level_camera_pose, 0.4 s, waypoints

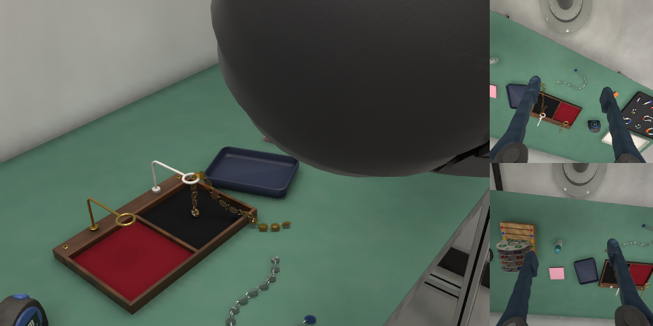R 253 257 725, 0 100 0, -41 0 -91, 124. L 126 223 476, 0 100 0, -40 0 -91, 108. Camera 1339, -1 54 84, 100 3 0
R563564431500600500459500409124 L531556369500600500460500409108

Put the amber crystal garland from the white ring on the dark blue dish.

L517564386500600500465500406046
